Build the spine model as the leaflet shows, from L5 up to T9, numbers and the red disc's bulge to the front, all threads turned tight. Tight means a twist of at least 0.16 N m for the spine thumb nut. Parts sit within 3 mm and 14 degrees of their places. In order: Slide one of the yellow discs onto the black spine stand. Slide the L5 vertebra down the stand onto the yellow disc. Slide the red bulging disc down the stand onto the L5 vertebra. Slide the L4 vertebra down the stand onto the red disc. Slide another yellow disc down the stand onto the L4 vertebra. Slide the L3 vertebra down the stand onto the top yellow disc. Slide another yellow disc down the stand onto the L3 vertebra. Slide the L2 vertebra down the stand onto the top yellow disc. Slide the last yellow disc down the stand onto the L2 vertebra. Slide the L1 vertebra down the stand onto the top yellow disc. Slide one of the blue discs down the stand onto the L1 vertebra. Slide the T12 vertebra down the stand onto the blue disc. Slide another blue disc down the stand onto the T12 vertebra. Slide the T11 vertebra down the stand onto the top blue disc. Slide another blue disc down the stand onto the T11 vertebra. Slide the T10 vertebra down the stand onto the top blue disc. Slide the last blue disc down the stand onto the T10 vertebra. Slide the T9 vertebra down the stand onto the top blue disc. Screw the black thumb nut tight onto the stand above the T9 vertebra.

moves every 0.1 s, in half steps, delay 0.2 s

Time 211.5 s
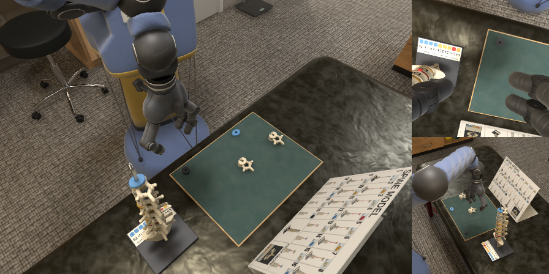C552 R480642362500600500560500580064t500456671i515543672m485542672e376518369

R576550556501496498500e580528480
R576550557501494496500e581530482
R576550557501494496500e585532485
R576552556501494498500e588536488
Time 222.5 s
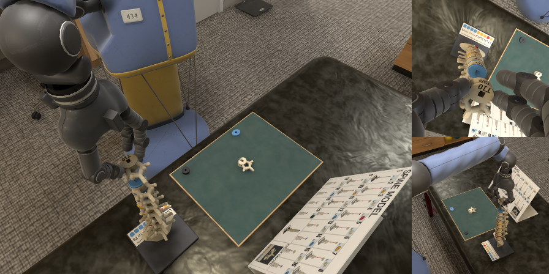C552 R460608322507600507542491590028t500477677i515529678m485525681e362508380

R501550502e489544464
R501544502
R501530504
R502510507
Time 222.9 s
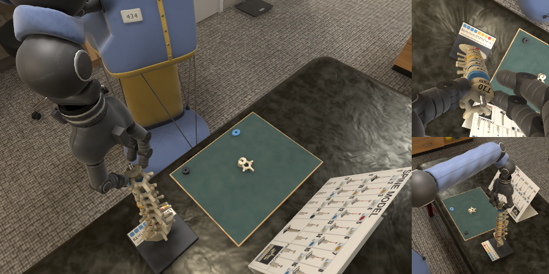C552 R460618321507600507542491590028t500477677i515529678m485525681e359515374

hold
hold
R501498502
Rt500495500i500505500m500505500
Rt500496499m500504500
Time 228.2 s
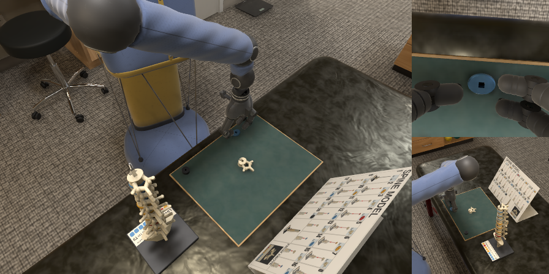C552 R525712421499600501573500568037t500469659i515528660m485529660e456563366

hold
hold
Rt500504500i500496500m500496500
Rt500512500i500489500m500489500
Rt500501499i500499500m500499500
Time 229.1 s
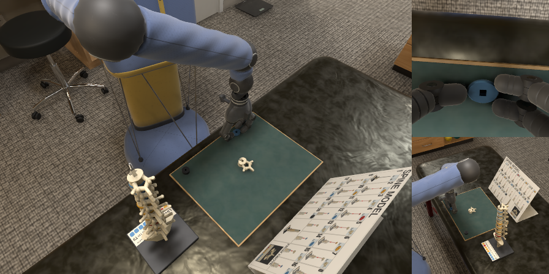C552 R524715421500600500573500568027t500474659i515523660m485524660e456565365

Rt500505500i500495500m500495500
Rt500501500i500500501m500500501
Rt500502499i500499499m500499499
Rt500504498i500497498m500497498
hold
Rt500505498i500495498m500496498
hold
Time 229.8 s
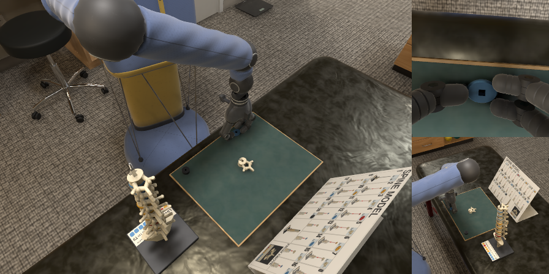C552 R524715421500600500573500568024t500475658i515522660m485522660e456565365

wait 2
R499498502
R499486502
R502472501
R502450501e484462504
R499438502e481452507
R501456504
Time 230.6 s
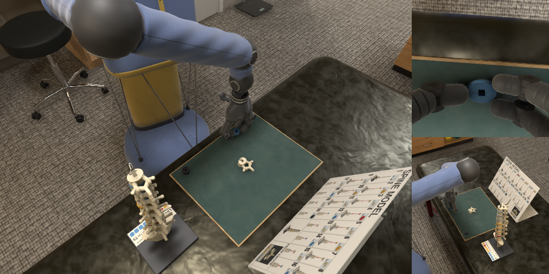C552 R524711421500600500573500568024t500475658i515522660m485522660e454561366

R501484502
hold
hold
hold
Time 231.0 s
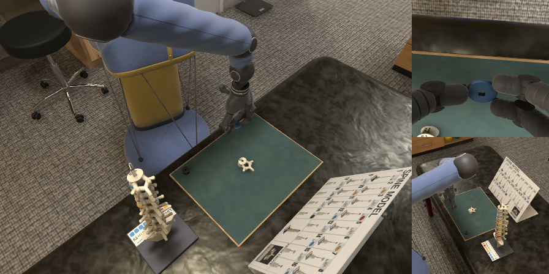C552 R524704421500600500573500568024t500475658i515522660m485522660e453556366

hold
R486470482
R474442458
R465424445
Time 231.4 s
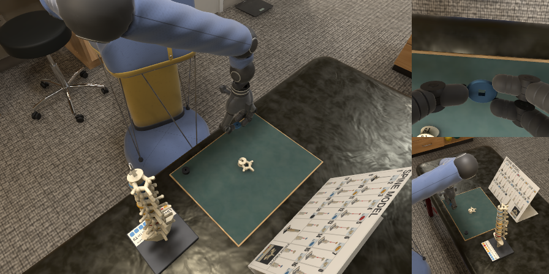C552 R523702419500600500573500568024t500475658i515522660m485522660e450555366

R462422442e418442489
R462420440
R464420443
R464420443
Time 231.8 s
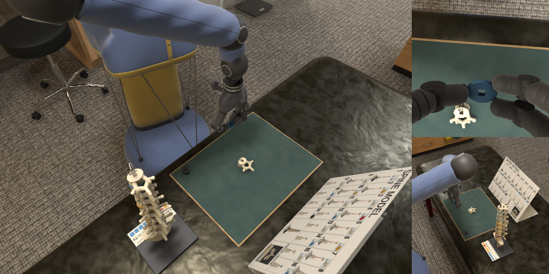C552 R515685406501600500573499568024t500475658i515522660m485522660e432542363

R464422443e423450502
R464420441e424450507
R466420441e423456509
R464422443e427460511
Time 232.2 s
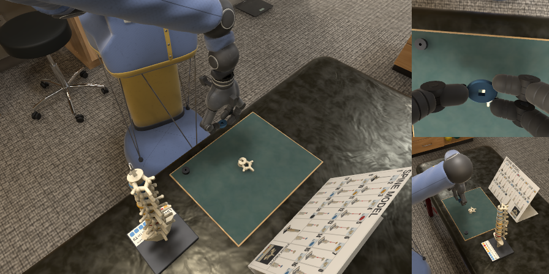C552 R507668393501600500573499568024t500475658i515522660m485522660e414531363

R464420443e427462511
R464420443e432464515
R464420443e437464518
R465420443e441466519
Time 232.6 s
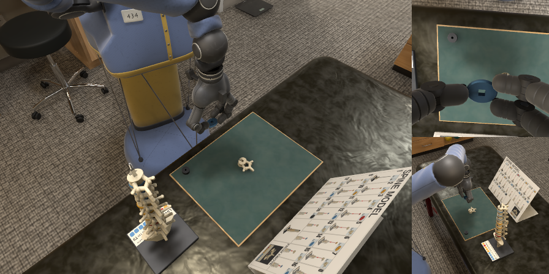C552 R499651380501600500573499568024t500475658i515522660m485522660e397522366

R465420443e445468521
R464420441e448470523
R464420443e454470525
R464422443t500504499m500495498e460472527
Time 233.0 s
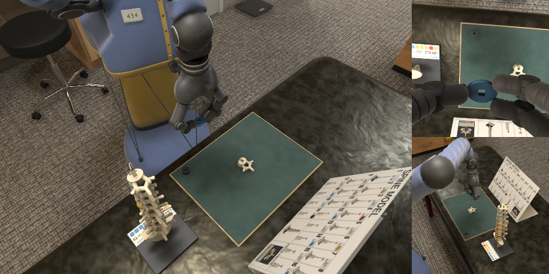C552 R490634367501600500573499568024t500475658i515522660m485522660e384515371

R464420443e464472528
R464422443e470472527
R464424441e476472527
R459432435
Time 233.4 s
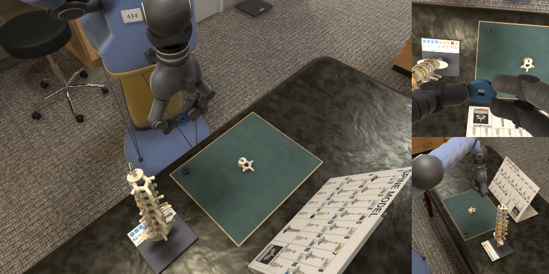C552 R482617354501600500573499568024t500475659i515521660m485522660e375509377

R455442428
R451458421
R449472418e488496505
R449486420e492500500
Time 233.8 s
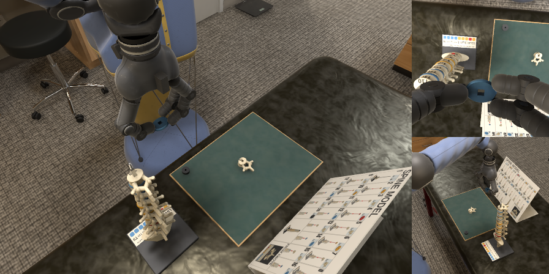C552 R472604338501600501573499568024t500475659i515521660m485522660e369505381

R453500427e493508494
R469518452
R483528477
R496520493
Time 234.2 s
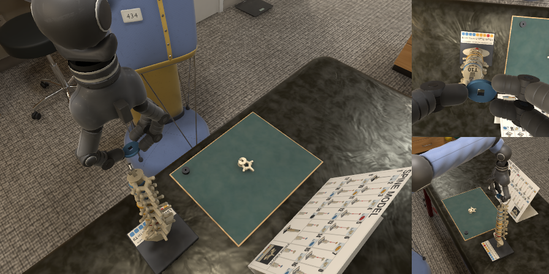C552 R462605322500600501573499568024t500475659i515521660m485522660e367506380

hold
R503498505
hold
hold
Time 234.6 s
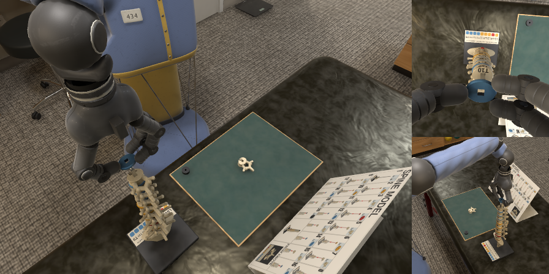C552 R461608321500600500573500568024t500475659i515521660m485522660e367508379

R501504504500498500500
R503510505500496500500
R503514505
R501514504
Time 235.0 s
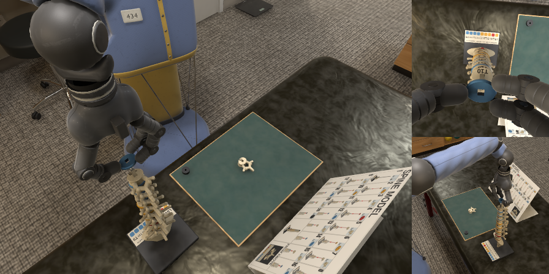C552 R461609321500600500572500569024t500475659i515521660m485522660e367508379

R501516502
R501520502
R501526504
R501526504
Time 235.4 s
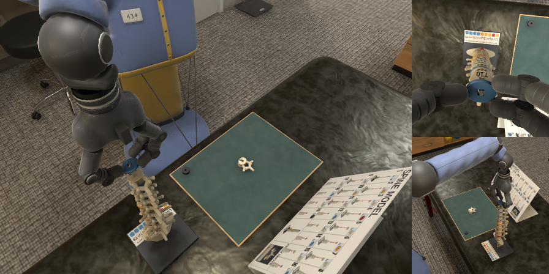C552 R462613321500600500572500569024t500475659i515521660m485522660e366510377

R501524502
R501518502e498510491
R501510504
hold
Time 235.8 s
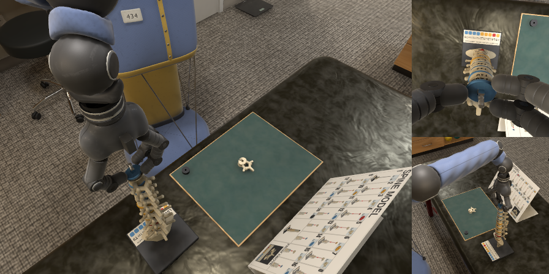C552 R462619321500600500572500569024t500475659i515521660m485522660e366513375

hold
Rt500504498i500497499m500498499
Rt500501500i500499500m500499500
Rt500499500i500501500m500501500
Rt500497500i500502500m500502500
Rt500496500i500504500m500504500
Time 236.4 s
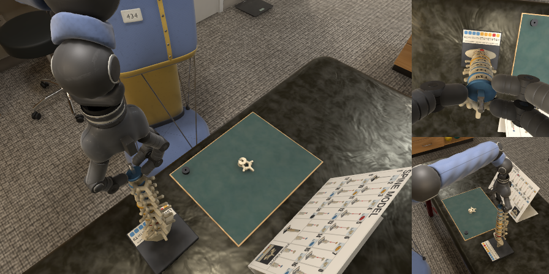C552 R462620321500600500572500569024t500475659i515521660m485522660e366513375

Rt500495500i500505500m500505500
Rt500490501i500513502m500512502
Rt500489508i500518512m500517512
Rt500488511
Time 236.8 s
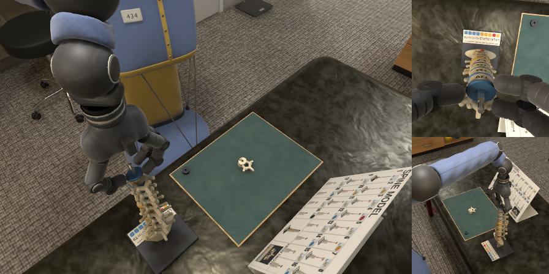C552 R462620321500600500572500569033t500470659i515525660m485526660e366513375

Rm500509509
hold
Rt500497502
Rt500499500
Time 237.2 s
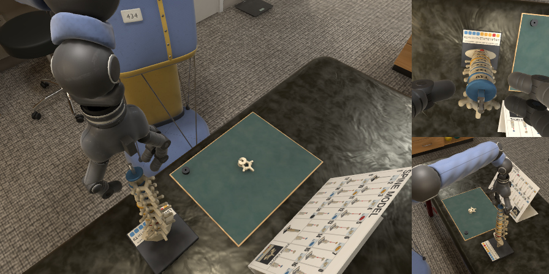C552 R462620321500600500572500570063t500457670i515543672m485542672e366513375

Rt500501498
Rt500500499
hold
R496496507
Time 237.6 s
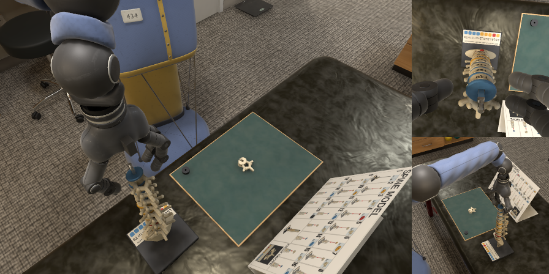C552 R462620321500600500572500570063t500457670i515543672m485542672e366513375

R476490527
R455484552
R456490573500498500500e435496520
R474508582500494500500e451500514
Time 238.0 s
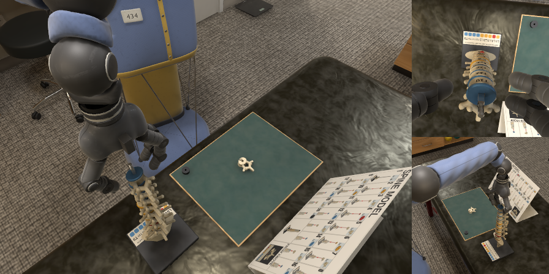C552 R458619325500600500572500569064t500456670i515543672m485542672e358512377

R514534578502490501500e489510493
R550554569502486501500e527518476
R568564564502486501500e546522469
R568564564502486499500e550524468
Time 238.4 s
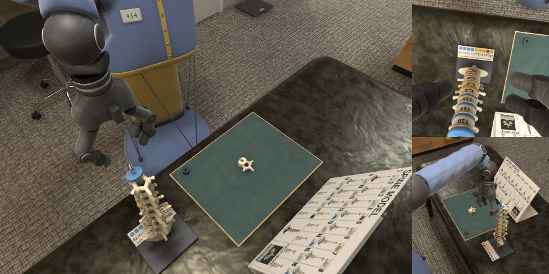C552 R456623341500600500568500573064t500456670i515543672m485542672e356513377

R566562563502486499500e552524468
R567564559501486498500e559528466
R570566556501488496500e565532466
R572570550501490496500e569534467
